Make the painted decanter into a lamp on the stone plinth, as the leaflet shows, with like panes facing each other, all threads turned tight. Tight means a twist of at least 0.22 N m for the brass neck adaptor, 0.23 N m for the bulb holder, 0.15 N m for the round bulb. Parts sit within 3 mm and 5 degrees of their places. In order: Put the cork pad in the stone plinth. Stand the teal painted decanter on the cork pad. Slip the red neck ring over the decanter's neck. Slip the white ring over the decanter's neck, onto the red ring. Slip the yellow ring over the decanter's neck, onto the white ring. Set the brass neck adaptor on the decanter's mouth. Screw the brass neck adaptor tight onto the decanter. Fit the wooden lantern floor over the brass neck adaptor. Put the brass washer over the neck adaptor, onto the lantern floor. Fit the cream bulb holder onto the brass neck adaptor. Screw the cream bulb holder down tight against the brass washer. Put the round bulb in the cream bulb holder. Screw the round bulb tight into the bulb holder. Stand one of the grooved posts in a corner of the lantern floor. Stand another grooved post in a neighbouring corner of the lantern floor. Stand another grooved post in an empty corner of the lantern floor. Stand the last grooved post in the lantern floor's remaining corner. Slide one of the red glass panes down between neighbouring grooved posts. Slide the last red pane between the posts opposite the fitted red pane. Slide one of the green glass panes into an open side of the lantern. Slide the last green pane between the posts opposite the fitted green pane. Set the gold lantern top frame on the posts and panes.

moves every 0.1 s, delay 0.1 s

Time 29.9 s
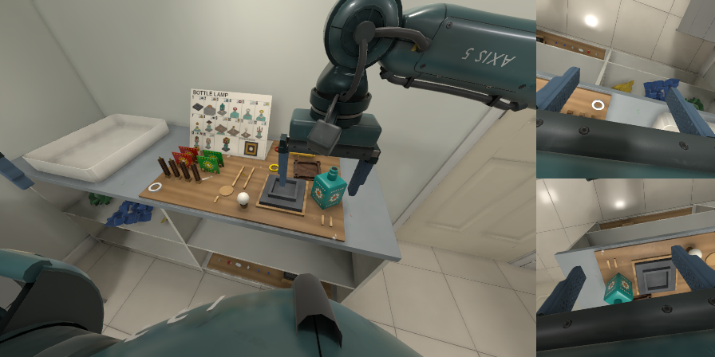C542 R522556308500600500402500518110e593513289 L356565322499600501402499519110e419480292 E511542

hold
R506500499
R516499498
R529499497
R540498496
R547498495
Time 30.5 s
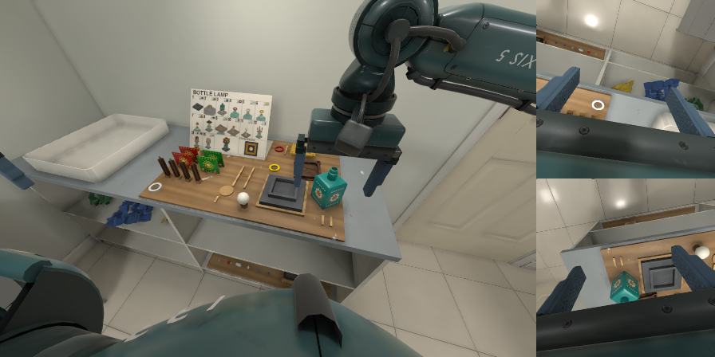C542 R530555307500600500402500518110e599514286 L356565322499600501402499519110e419480292 E511542

R550498494
R550498494e536508466
R550498494e532506464
R550498494
R551498495
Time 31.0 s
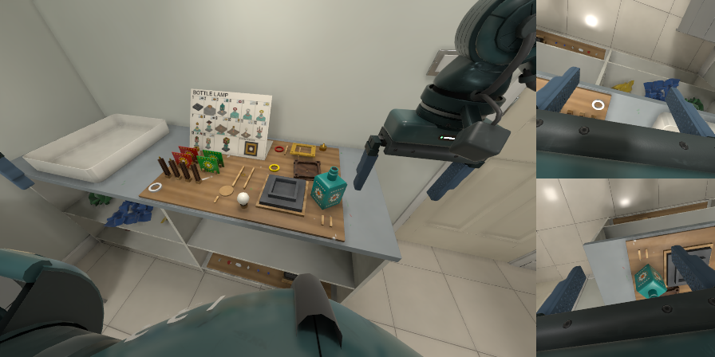C542 R557554305500600500402500518110e618519269 L356565322499600501402499519110e419480292 E511542

R551498495
R551498495
R550498495
R550498494500500500500
R549498494
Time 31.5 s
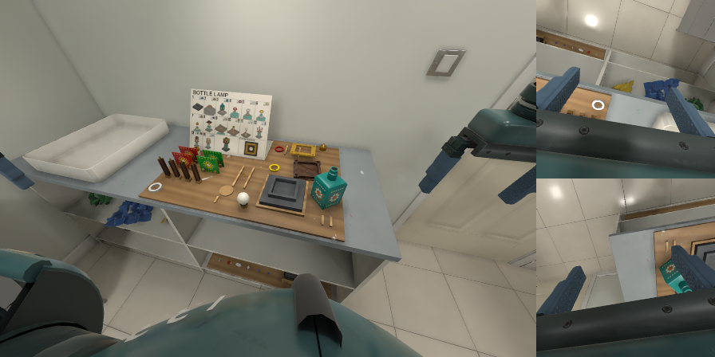C542 R584553302500600500402500518110e630525251 L356565322499600501402499519110e419480292 E511542

R546498495
R539499496e505504479
R528499497e503501485
R516499499
R506499500
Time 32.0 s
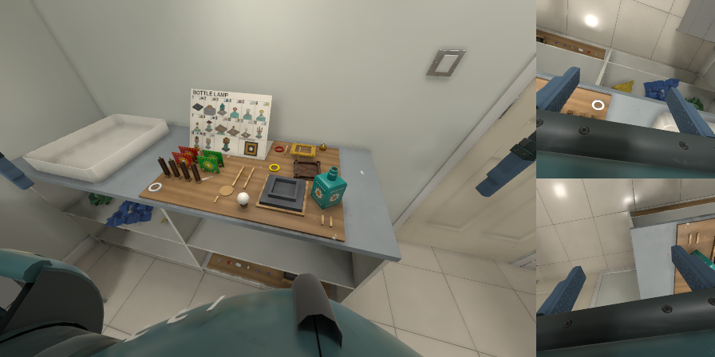C542 R605552300500600500402500518110e634529237 L356565322499600501402499519110e419480292 E511542

R501500500
hold
hold
B503501505
B512503518
B524505535
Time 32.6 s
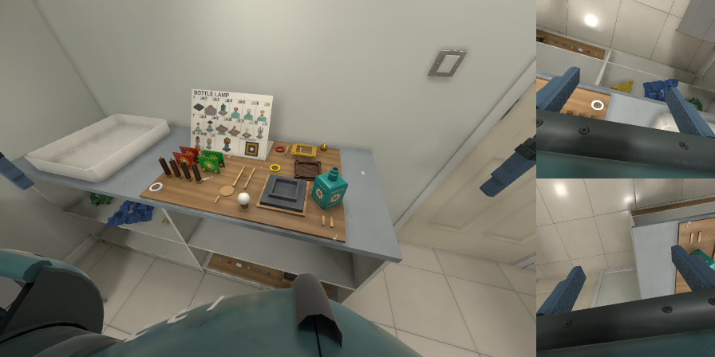C542 R605552300500600500402500518110e634529236 L356564322499600501402499519110e419480293 E511542

B534508550
B542510561
B545512567
B546512568
B543511563
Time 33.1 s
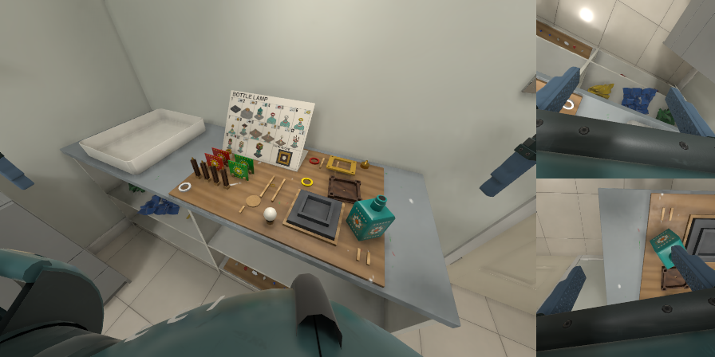C542 R605552300500600500402500518110e634529231 L356565322499600501402499519110e420480292 E511542

B537509554
B527507541
B515504524
hold
hold
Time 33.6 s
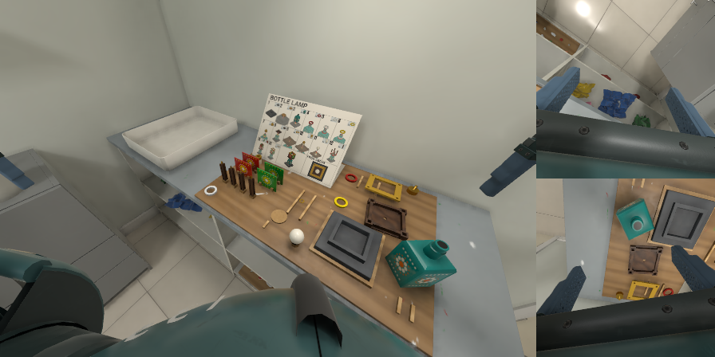C542 R605552299500600499402500518110e634528236 L356565322499600500402499519110e419480292 E511543

hold
hold
hold
hold
hold
R500501500 L500501500
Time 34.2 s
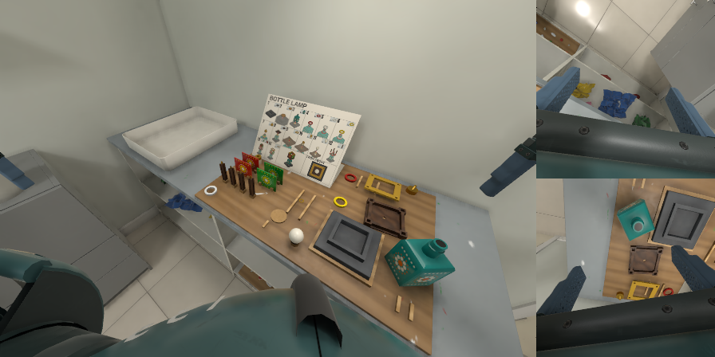C542 R605552300500600500402500518110e634529237 L356565322499600501402499519110e419480292 E511542

R500507500e500507500 L500507500e500507500
R500516500e500516500 L500516500e500516500
R500523500e500522500 L500523500e500522500
R500526500e500523499 L500526500e499523501
R500525500e500523499 L500525500e499522501
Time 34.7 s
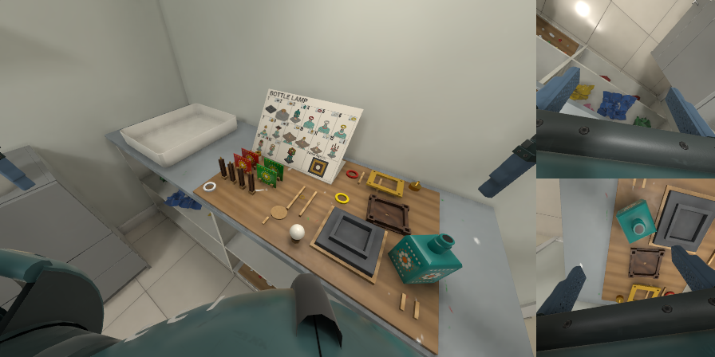C542 R605553300500600500402500518110e634528237 L356566322499600501402499519110e419479292 E511542

R500522500e500521499 L500522500e500521501
R500520500e500520500 L500520500e500521500
R500515500e500519502 L500515500e501519498
R500507500e499513502 L500507500e501512498
hold
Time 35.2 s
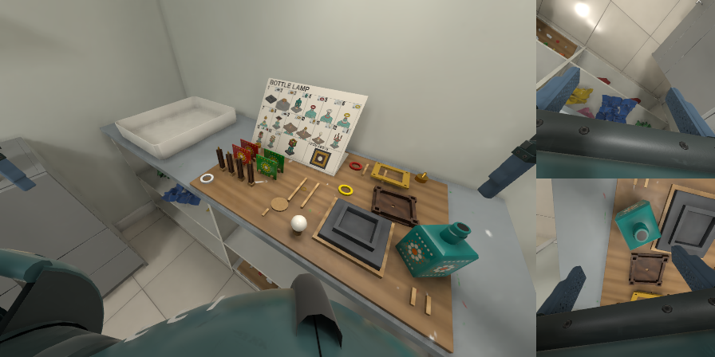C542 R605553299500600500402500518110e634528237 L356565322499600500402499519110e418480292 E511543

R500500500 L500500500
hold
hold
R492505504500500500466 L506499509500504500500
R482510509 L512498519500508500500
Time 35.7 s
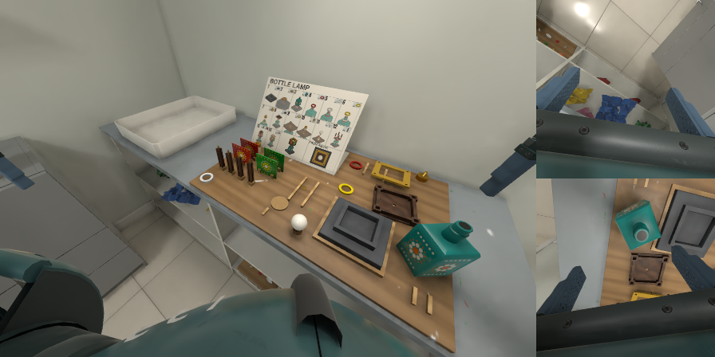C542 R605552300500600500402500518109e634529237 L356565322499600501402499519110e419480292 E511542

R472515515500501500500 L519496531500513500500
R465519519 L524495539500516500500
R460522521500501500500 L528495544500518500500e510506511
R459523522500501500500 L529495545500519499500e508507511
R458522522500501500500 L530494544500519499500e509508512
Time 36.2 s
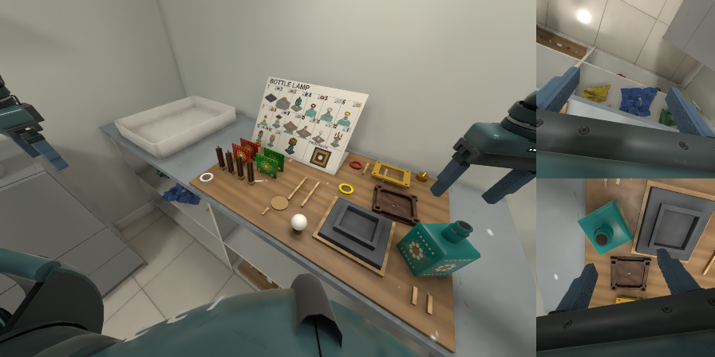C542 R587562309500600500402500519076e631529249 L368562341499600500411499545110e424482297 E511542

R459521521500501500500 L531494540500518500500e515510515
R459522521 L537493533500518500500e527510516
R459522522500501501500e479502534 L543492523500518500500e538507514
R459522522501502501500 L548492508501519499500e544496503
R459522522 L549492492501519499500
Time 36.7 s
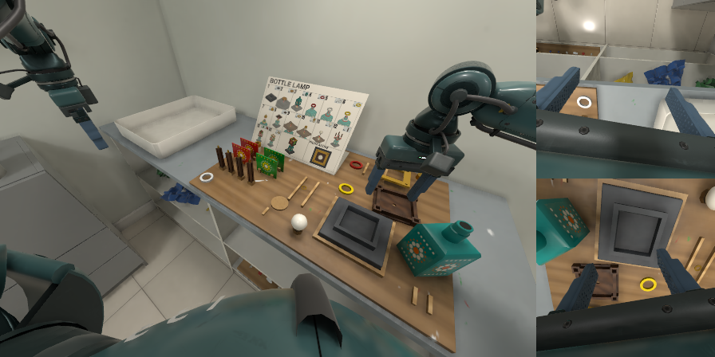C542 R565573320500600499402500521076e621530268 L388558358499600500431499573110e436487304 E511542

R459522521 L547492479500518500500e545482482
R459522521500501500500 L544493472499518500500e543482477
R459522522 L543494469500519499500
R458522522501501500500 L542494468500519499500
R458522522501501500500 L540494468499518500500
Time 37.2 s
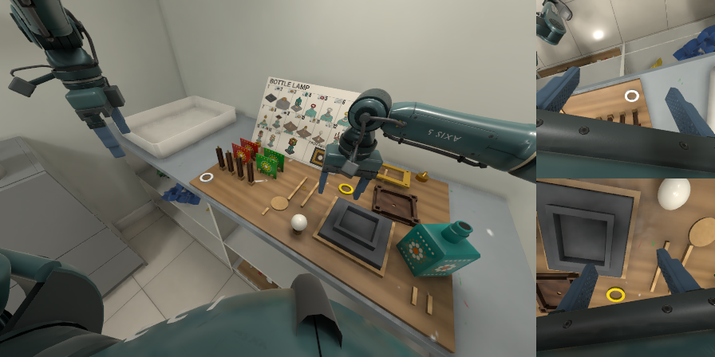C542 R543586331500600499403501523076e605533286 L412555346500600501461499592110e459478294 E511542

R459522523 L538494470499517500500
R459522522500501501500 L529495477499513499500e518491472
R459522522501501501500 L520496484499509499500e510493480
R461521521501501500500 L510499492
R464519520501501500500
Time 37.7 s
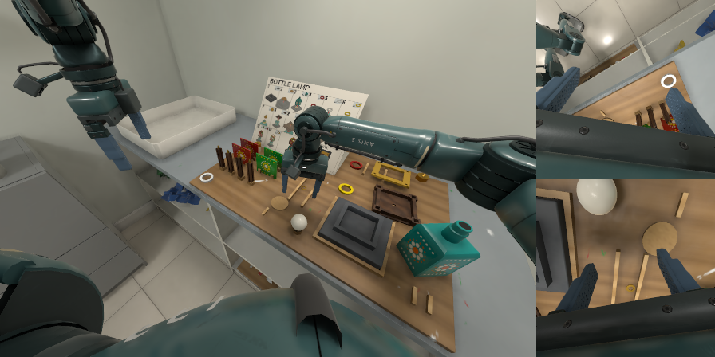C542 R521598343500600499403500525076e584539298 L428552334500600500484500599110e471472279 E511542

R472515516 L500500499500500500500
R481510511
R491505506
hold
hold
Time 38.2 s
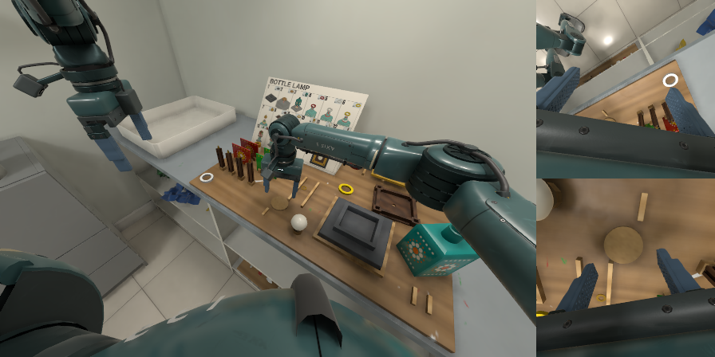C542 R509604349500600500403500526076e568543301 L428552333500600500484500599110e472472278 E511542

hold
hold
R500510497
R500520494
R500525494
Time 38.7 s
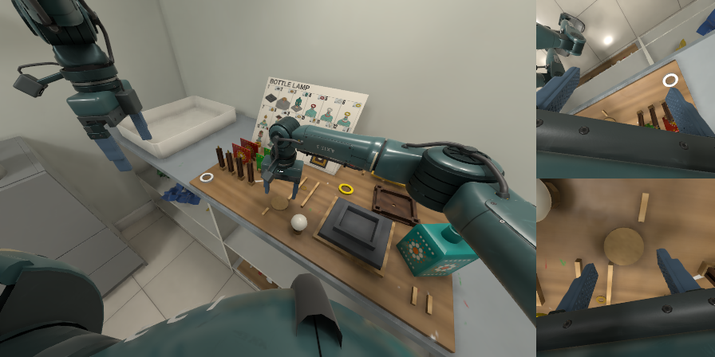C542 R510606348500600500403500526076e568544301 L428552333500600500484500599110e472472278 E511542

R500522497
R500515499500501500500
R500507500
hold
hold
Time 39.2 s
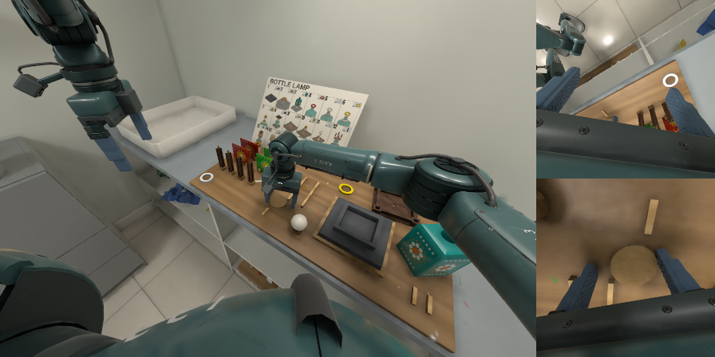C542 R510614347500600500404500527076e569548301 L428552333500600500484500599110e472472278 E511542

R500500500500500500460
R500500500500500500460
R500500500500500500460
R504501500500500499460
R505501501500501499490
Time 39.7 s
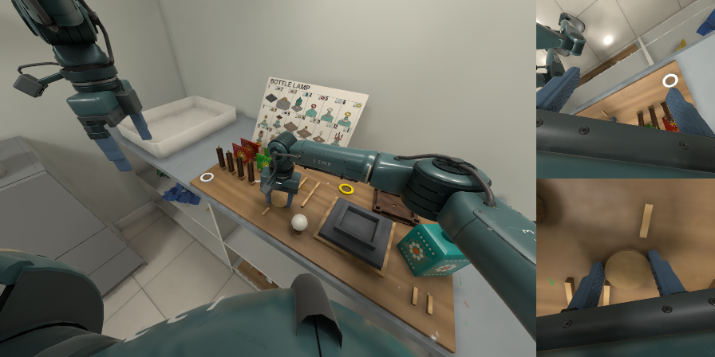C542 R508614347499600500403499526056e568548301 L428553333500600500484500599110e472472278 E511542

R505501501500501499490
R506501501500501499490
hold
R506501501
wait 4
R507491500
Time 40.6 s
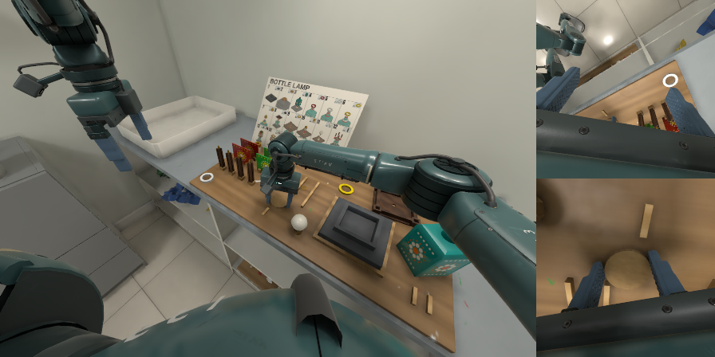C542 R508614346498600500403498526056e569549301 L428553333500600500484500599110e472472278 E511542

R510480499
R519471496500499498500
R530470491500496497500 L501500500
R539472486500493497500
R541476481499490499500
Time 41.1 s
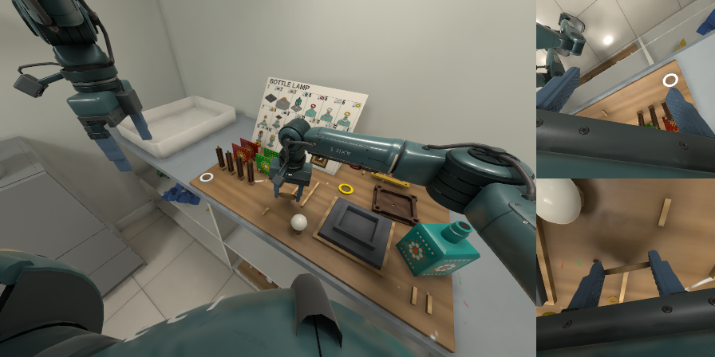C542 R516603344500600500402500522056e576543300 L428553333500600500484500599110e472472278 E511542

R545481478499490499500
R547487478500490499500
R548494477500489499500
R549498477499488499500
R549500477499489499500
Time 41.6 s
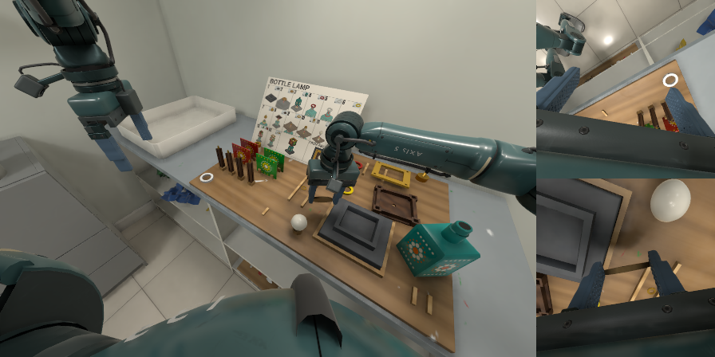C542 R541596332501600501400501502056e600538290 L428553334500600500484500599110e472472278 E511542

R548501478499489500500
R542502480500490500500
R534503484500492499500
R521508490499495499500
R511512495
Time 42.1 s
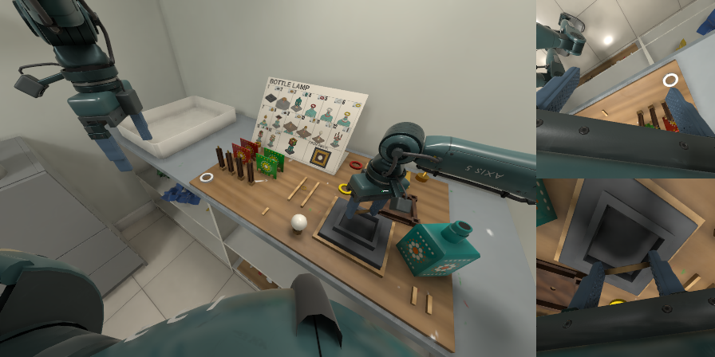C542 R562597322502600501401502485056e618539274 L428553334500600500484500599110e472472278 E511542

R504509498
hold
R500500500
hold
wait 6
R499501501
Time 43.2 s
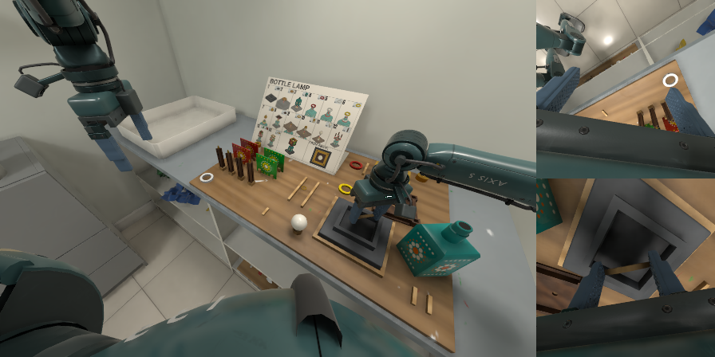C542 R564600322502600500401502484056e619540271 L428553334500600500484500599110e472472278 E511542

R498501503500499501500
R497502504
R496502504501499501500
R497502504
R497501503500499501500
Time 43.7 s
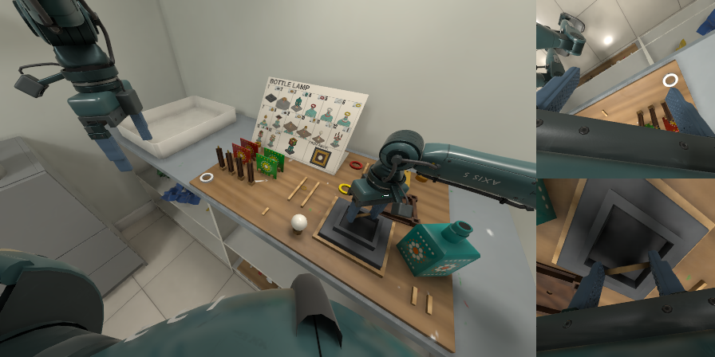C542 R563600323501600500401501483056e619540272 L428553334500600500484500599110e472472278 E511542

R498502501
R499503499
R500503498
R501503497
R501504497
